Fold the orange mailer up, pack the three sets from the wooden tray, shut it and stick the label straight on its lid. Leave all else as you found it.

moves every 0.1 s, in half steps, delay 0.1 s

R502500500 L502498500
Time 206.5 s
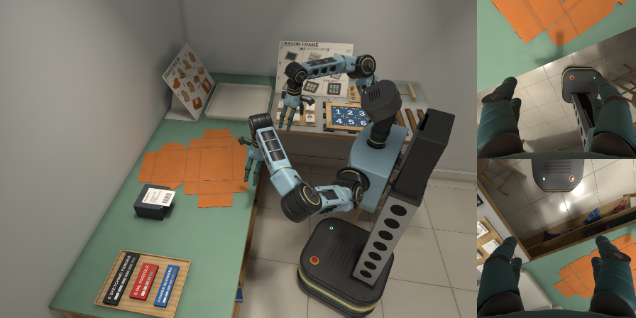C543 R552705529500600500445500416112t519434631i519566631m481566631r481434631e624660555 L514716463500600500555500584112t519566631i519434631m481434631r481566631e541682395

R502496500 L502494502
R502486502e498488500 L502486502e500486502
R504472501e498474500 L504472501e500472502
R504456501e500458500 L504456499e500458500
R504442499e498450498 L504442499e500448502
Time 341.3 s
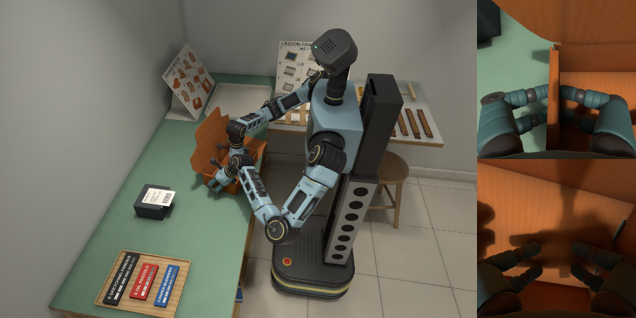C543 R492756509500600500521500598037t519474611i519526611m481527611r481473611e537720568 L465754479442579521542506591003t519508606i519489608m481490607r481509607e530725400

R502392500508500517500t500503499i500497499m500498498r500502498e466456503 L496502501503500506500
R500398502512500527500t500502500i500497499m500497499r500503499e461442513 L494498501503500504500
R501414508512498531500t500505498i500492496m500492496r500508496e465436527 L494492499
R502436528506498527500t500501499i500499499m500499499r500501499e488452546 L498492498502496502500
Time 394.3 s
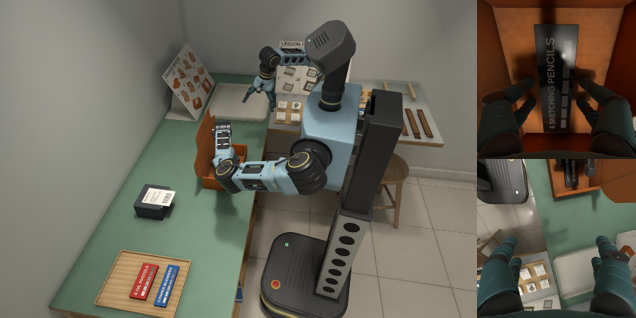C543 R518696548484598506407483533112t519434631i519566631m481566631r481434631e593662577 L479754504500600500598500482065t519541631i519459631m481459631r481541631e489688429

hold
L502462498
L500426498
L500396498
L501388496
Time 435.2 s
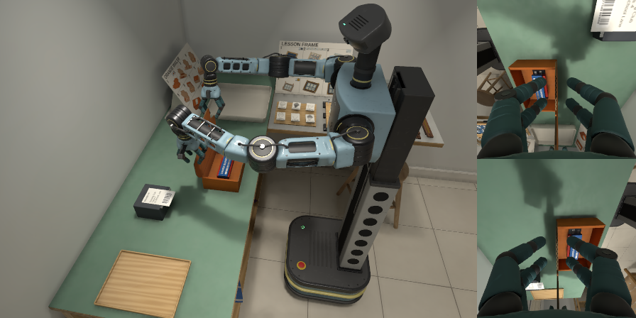C543 R465706543499598479598497481030t519477631i519523632m481523631r481477631e541662566 L452706472508598520402504521029t519523631i519477631m481477631r481523631e515661424

R505528493 L507528505500500502500
Rt500504500i500494500m500495500r500505500 Lt500496500i500505500m500505500r500495500
Rt500504500i500495500m500495500r500505500 Lt500496500i500505500m500505500r500495500
Rt500504500i500495500m500495500r500505500 Lt500496500i500505500m500505500r500495500
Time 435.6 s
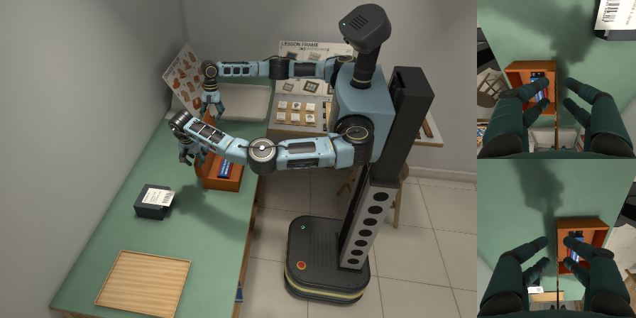C543 R465711542499598479598497481020t519481631i519517631m481518631r481482631e541665566 L452711473507598520402503521020t519518631i519482631m481482631r481518631e515662424

R504500499t500504500i500495500m500495500r500505500 L504500499t500496500i500505500m500505500r500495500
Rt500504500i500495500m500495500r500505500 Lt500496500i500505500m500505500r500495500
Rt500504500i500495500m500495500r500505500 Lt500496500i500505500m500505500r500495500
Rt500504500i500495500m500495500r500505500 Lt500496500i500505500m500505500r500495500
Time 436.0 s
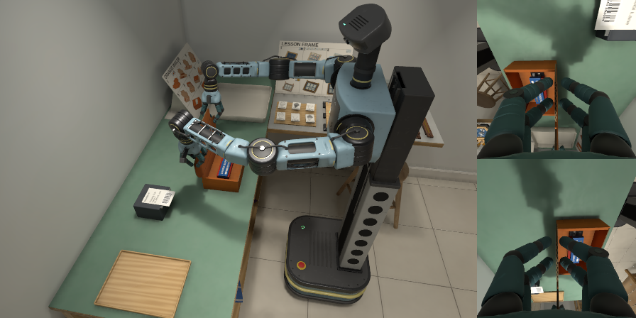C543 R465711542499598479598497481009t519486631i519511631m481512631r481488631e541665566 L452711473507598520402503521009t519513631i519488631m481488631r481512631e515663424

Rt500504500i500495500m500495500r500505500 Lt500496500i500505500m500505500r500495500
Rt500504500i500495500m500495500r500505500 Lt500496500i500505500m500505500r500495500
Rt500504500m500495500r500501500 Lt500496501i500501500m500502500r500499500
Rt500503498i500494497m500494497r500506497 Lt500499500i500501499m500502499r500498499
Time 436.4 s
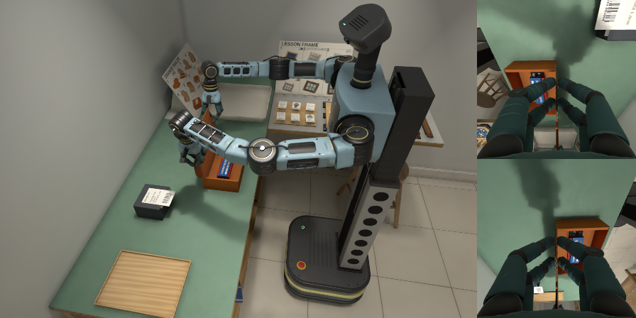C543 R465711542499598479598497481000t519491631i519507632m481508632r481491632e541665566 L452711473507598520402503521001t519509631i519492632m481492632r481509632e515663424

Rt500511494i500481489m500481489r500519490 Lt500493496i500514493m500514493r500485493
Rt500519489i500471480m500471480r500530481 Lt500485491i500527484m500526484r500474484
Rt500521488i500469478m500469478r500533478 Lt500480488i500533477m500533477r500467477
R506496499500504500500r500532478 L506498499500496500500i500532478
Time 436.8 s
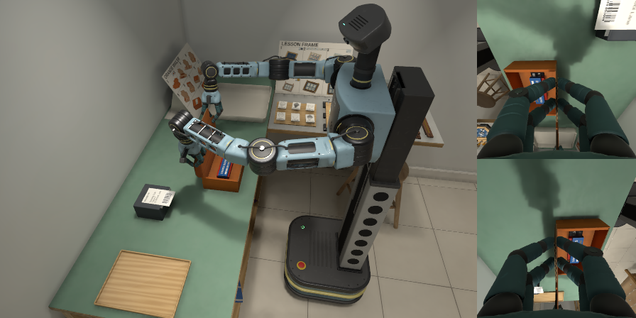C543 R465711542499598479598497481000t519492630i519505630m481506631r481493631e541665566 L452711473507598520402503521000t519507630i519493631m481494631r481507631e515663424

R514496496500526500500e511504521 L514498498500472502500
R521498493502552502500e522516541 L522498497498446502500
R527498490502572502500e527520551 L530498498499426504500
R531498488503582504500e529520550 L535496501501416504500
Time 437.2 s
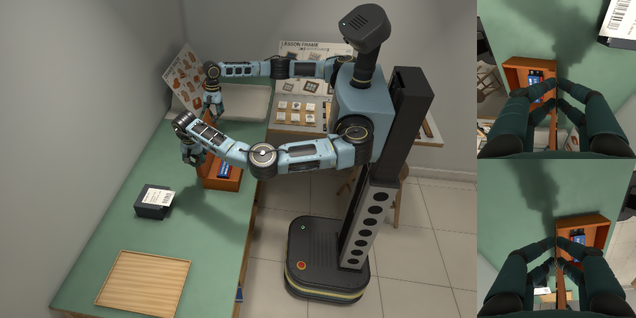C543 R466711541496598480594497466000t519492630i519505630m481506631r481493631e543666569 L454711473503598520400502504000t519507630i519494630m481494631r481507631e516664420

R530498486501584504500e526520541 L535498505501412504500
R528498482501586504500 L533498508500412502500
R526500480500588502500 L532500512500410502500
R521498479500588500500 L528500514502410500500
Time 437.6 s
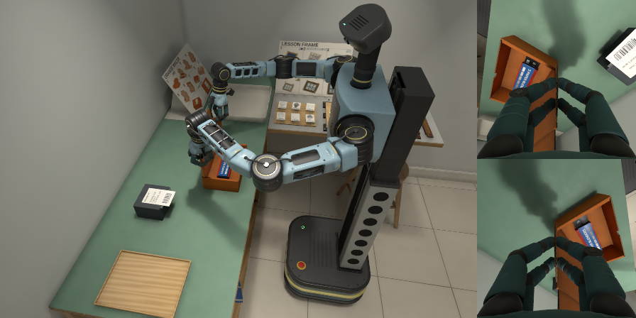C543 R470711539485598486569500428000t519492630i519505630m481506631r481493631e547670577 L458711473491598518409500458000t519507630i519494630m481494631r481507631e517666410

R517498475500588500500 L525500517502410500500
R513498476498588500500 L521498519502410500500
R511498474498588500500 L519498522502410500500
R507498475498586500500 L515498524502410500500
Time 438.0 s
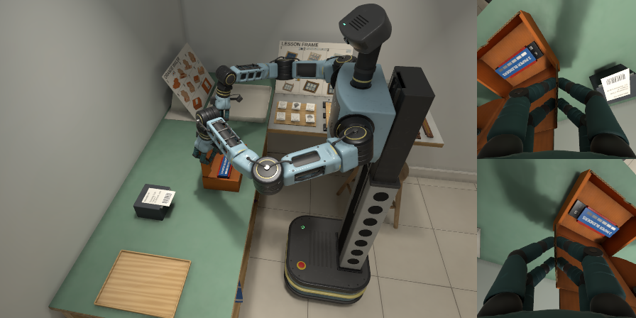C543 R472711536480598494528500404000t519492630i519505630m481506631r481493631e548672578 L462711476483598512439500420000t519507630i519494630m481494631r481506631e518668409

R504498473500586500500 L513498524500410500500
R504500473500582502500 L513500524501416504500
R517504477500562516500 L524506515504438516500e502506500
R534510483502536532500 L537512505508464531500
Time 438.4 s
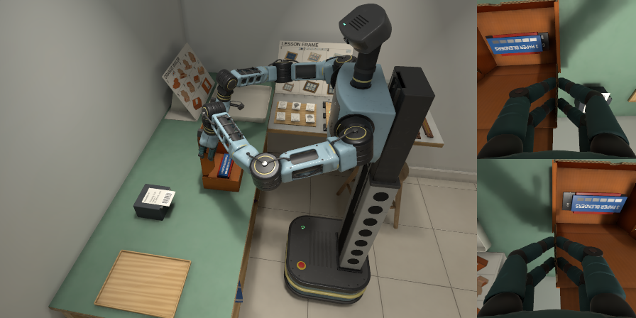C543 R473711532479598504483500402000t519492630i519505630m481506631r481493631e546673574 L463711479479598503482500402000t519507630i519494630m481494631r481507631e517669414

R549516489506516544500e542526555 L550518495510484543500
R555522490507504550500e551530560 L555524492511494549500
R555528490507500550500 L555528490509498549500
R553532491507500550500 L551532491509500549500
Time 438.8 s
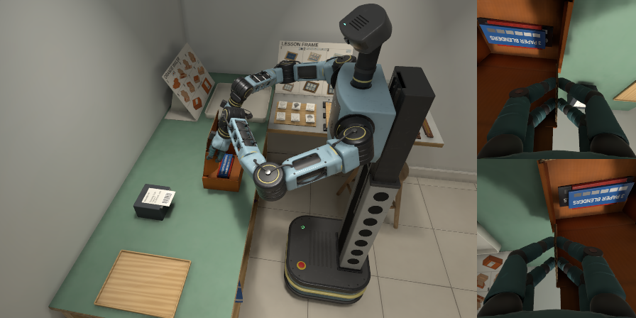C543 R479714530458590510473498404000t519492630i519505630m481506631r481494631e551677580 L470714479457590505493502400000t519507630i519494630m481494631r481506631e520671406

R549536491507500550500 L549536491509500549500
R547538491507500550500 L545540492509500551500i500530479r500469478
R543540492507500552500 L543544492509500551500
R541544492507500552500 L541546492509500551500
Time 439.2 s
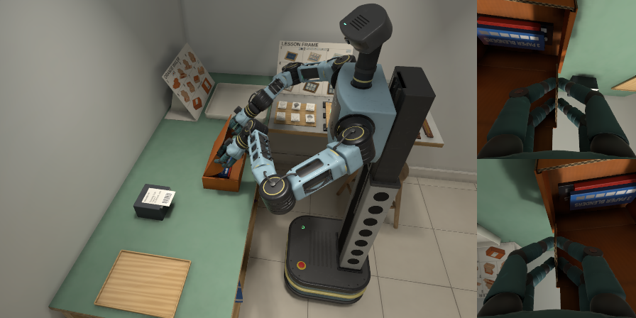C543 R486719529435575514474495404000t519492630i519505630m481506631r481494631e560682586 L477719478434575509492505400000t519507630i519494630m481494631r481506631e524676398

R537546493509500551500 L537550493509500551500
R535548493509500551500 L533552493509500551500
R531550494509500551500 L529554494509500551500
R527548494507500548500 L526552496509500549500
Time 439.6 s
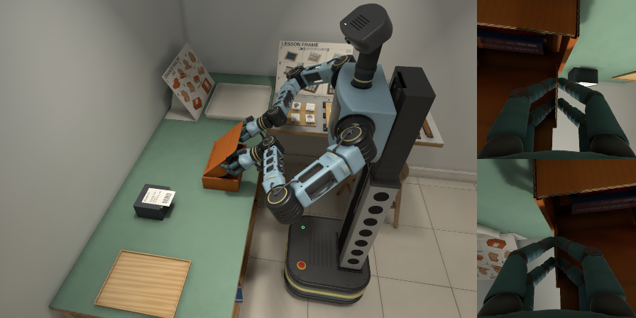C543 R491726528417553517475493403000t519492630i519505630m481506631r481494631e567689588 L482726477416553512490507401000t519507630i519494630m481494631r481506631e529684395

R520536495505500536500 L518540498507500535500
L512524498
R506506497
hold
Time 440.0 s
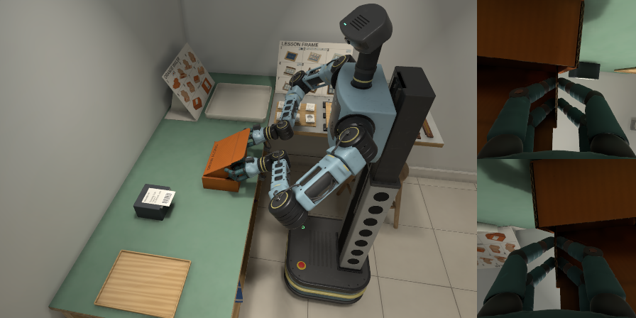C543 R494732528409537519477491403000t519492630i519505630m481506631r481493631e571695587 L484731477408536514489509401000t519507630i519494630m481494631r481506631e533690395

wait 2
Rt500515492i500477485m500475484r500525484
Rt500505498i500492496m500491496r500509496 L502502500498500500500
Rt500499500i500501500m500501500r500499500
Rt500497500i500503500m500503500r500497500
Rt500496500i500505500m500505500r500496500
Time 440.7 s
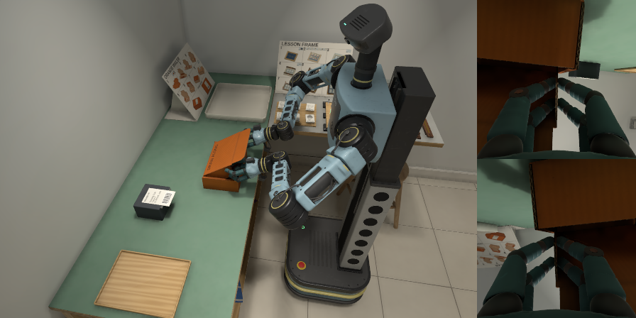C543 R494732527409536519477491403000t519490630i519507631m481508631r481491631e571695587 L485731477408536514489509401000t519507630i519494630m481494631r481506631e533691396

Rt500489500i500514500m500514500r500488500
Rt500488500i500512500m500511500r500488499
Rt500490500r500493500
Rt500499500 L500500498
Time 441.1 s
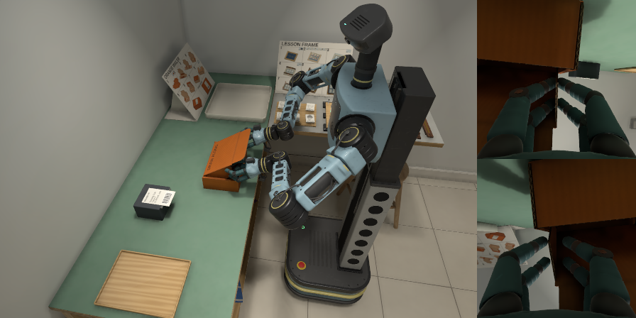C543 R494732527409536519477491403024t519478631i519518631m481519631r481480631e571695587 L485732477408536514489509401000t519507630i519494630m481494631r481506631e533691396

Rt500503500
hold
hold
R508498499
R536486501506496499500e508488515 L500500500
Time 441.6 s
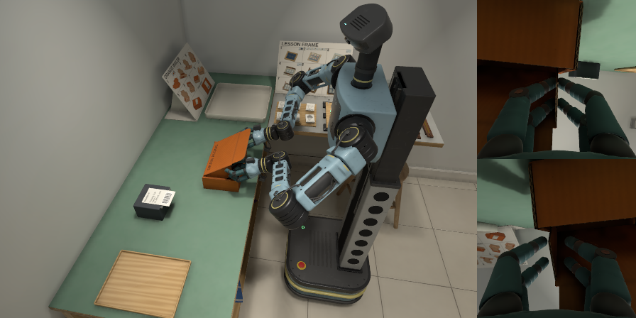C543 R494732527409536519477491403024t519479631i519520631m481520631r481480631e571695587 L485732477408536514488509401000t519507630i519494630m481494631r481506631e533691396

R566476509512492498500e520480532
R570474541512492498500
R558478571510492497500
R533476580516480488500
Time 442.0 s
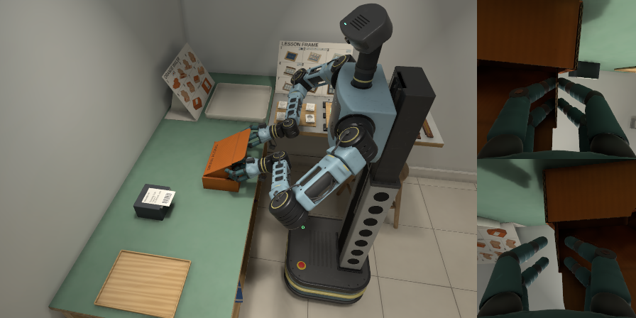C543 R501729529408536517480495402024t519480631i519520631m481520631r481480631e574693591 L485732477408536514488509401000t519507630i519494630m481494631r481506631e533691396

R514470569529464474500
R498464547543446462500
R490458528552434452500
R486452514555428448500
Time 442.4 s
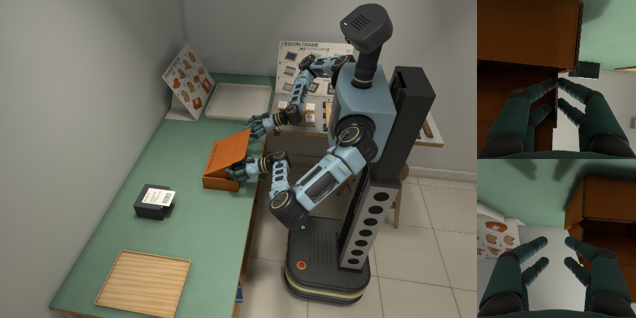C543 R505725540411545508496510401024t519480631i519520631m481520631r481480631e584680603 L485732477408536514489509401000t519507630i519494630m481494631r481506631e533691396

R485448506557426444500t500504500i500496500m500496500r500504500
R482446502557424444500
R482446500557422444500t500499500i500500501m500499500r500501500
R484446498557420442500t500505499i500492498m500491497r500509497
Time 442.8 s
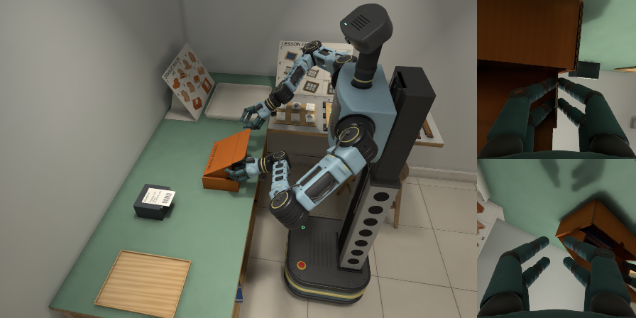C543 R502719542428569494540534415019t519482631i519518631m481518631r481482631e585666607 L485732477408536514489509401000t519507630i519494630m481494631r481506631e533691396

R485448494557420442500t500500501i500499500m500499500r500501500
R486452490557420442500t500505498i500492497m500492497r500508497e402442451 Le500500500
R491456479555424442500t500500501i500502501m500503501r500498501
R498458456541440448500
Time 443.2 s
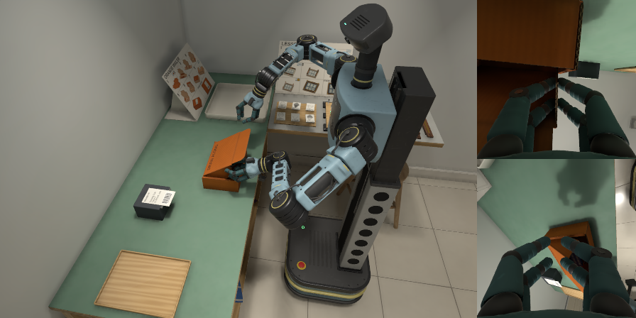C543 R500711542456590495580536453013t519484630i519514630m481513630r481487630e573657603 L485732477408536514489509401000t519507630i519494630m481494631r481506631e533691396

R506460428524462454500m500504502
R515466403509480462500
R521474388501492465500
R524480382496496470500
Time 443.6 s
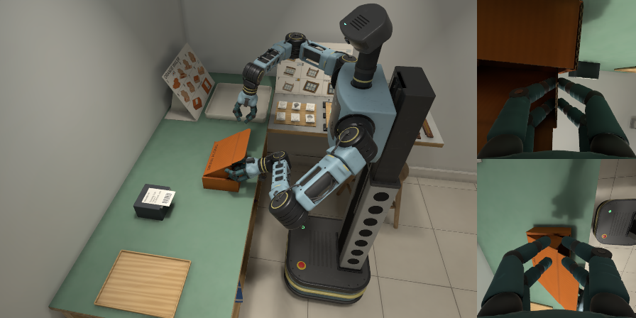C543 R500705533482598502597518481015t519484631i519516631m481516631r481485631e558651592 L485732477408536514489509401000t519507630i519494630m481494631r481506631e533691396

R524486382496500470500r500499500e435492412
R518502382495500476500
R512520385496500482500
R503542391496500488500
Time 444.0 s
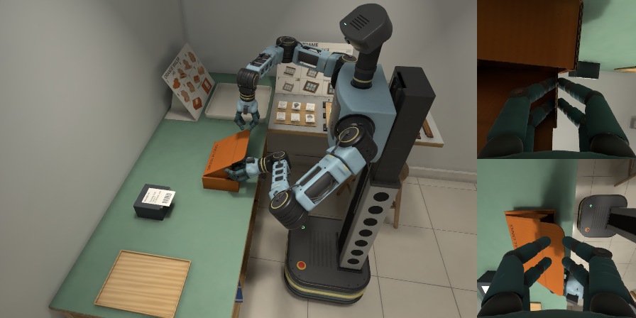C543 R503703515499600501598502482016t519484631i519516631m481516631r481484631e547649578 L485732477408536514489509401000t519507630i519494630m481494631r481506631e533691396

R497554402
R494546430
hold
hold
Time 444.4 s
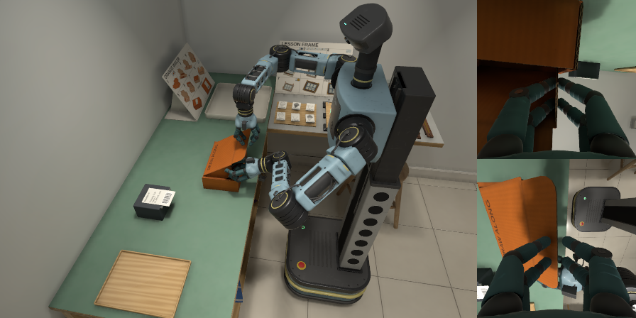C543 R503710499504600500598496483016t519484631i519516631m481516631r481484631e540653565 L485732477408536514488509401000t519507630i519494630m481494631r481506631e533691396

R502504498
hold
hold
hold
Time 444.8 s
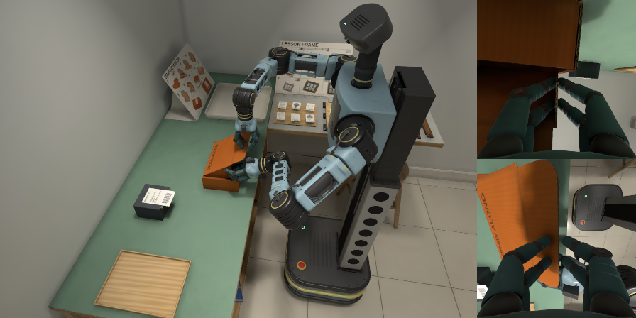C543 R503711497504600499598496482016t519484631i519516631m481516631r481484631e539654563 L485732477408536514488509401000t519507630i519494630m481494631r481506631e533691396

Rt500499499
Lt500490495i500516492m500518491r500483491
Lt500500501i500499500m500501500r500501500
Lt500502500i500498500m500498500r500502500
Rt500500501 Lt500504500i500496500m500496500r500504500
Rt500501500i500496499m500496499r500504499 Lt500510499i500489499m500489499r500511499
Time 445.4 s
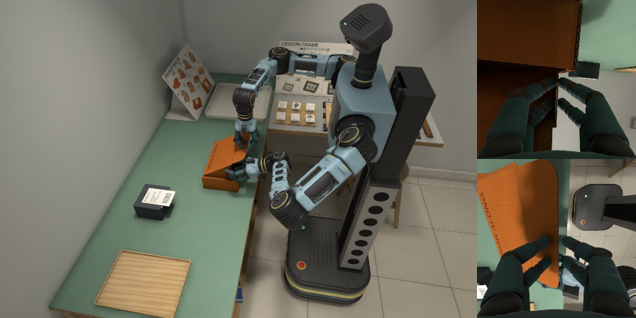C543 R503712497504600499598496482016t519483630i519516631m481516631r481484631e539654563 L485732476408536514489509401001t519510631i519492631m481491632r481509631e533691396

Rt500505499i500491497m500491497r500509497 Lt500512500i500488500m500487499r500512500
Rt500505498 Lt500511500m500491500r500508500
Rt500503499i500497498m500496498r500505498 Lt500503500m500496500
Ri500498500m500498500r500503500 L519492493496502501500t500499500
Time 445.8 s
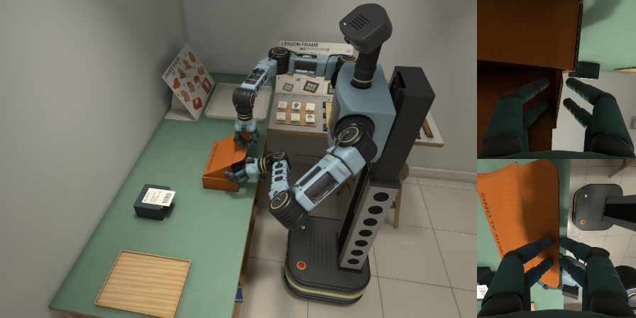C543 R503712497504600499598496482007t519487630i519510629m481511630r481488630e539654563 L484732476408536514489509401025t519522631i519481631m481480631r481519631e533691396

Rt500499501i500500501m500499501r500501501 L550480481490506501500e505488475
Rt500498501i500501501m500500501r500500501 L560474455488508502500e516476451
Rt500497501i500506501m500506501r500495501 L546478425e528462427
Rt500497501i500506501r500494501 L516486409492510499500
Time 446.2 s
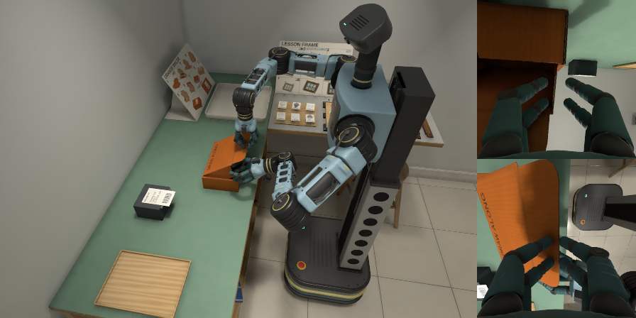C543 R503712497504600499598496482009t519486630i519511630m481511631r481489630e539654563 L491729472408536515485504401024t519520630i519480631m481480631r481520631e534689393

Rr500494502 L489490409486516498500
Ri500501500m500502500r500497500 L477492424473534492500
Rr500499500 L475494447457554484500
Rr500501500 L473494467444570477500t500513500i500487500m500487500r500514500
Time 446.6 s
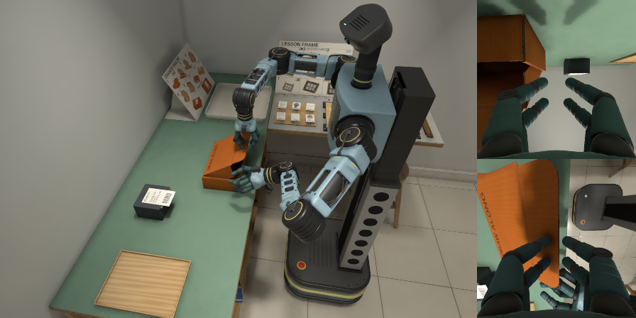C543 R503712497504600499598496482016t519484631i519516631m481517631r481483631e539654563 L489728459411540522474495404024t519520630i519480631m481480631r481520631e540680378

Rm500499500r500501500 L473492479438578474500t500525500i500475500m500475500r500525500
R504502499 L472490488436582474500t500525500i500475500m500475500r500526500
R507510495500500502500 L471486492438584474500
R511516490 L469484496438586474500t500506500
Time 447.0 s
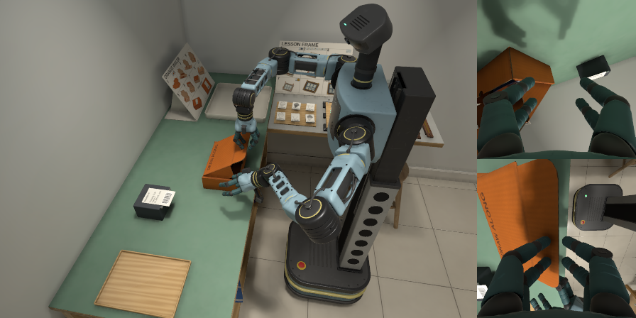C543 R503712497504600499598496482016t519484631i519516631m481516631r481483631e539654563 L485728455431562537436472429071t519545631i519457631m481457632r481543631e547666369

R513522488e497508494 L470484500438586474500e448428531
R512522486500500502500e497502490 L471488506438586472500e431430554
R513522488500500502500 L471490508436586473500i500499500
R513522488501500504500t500501500 L465498521444578463500
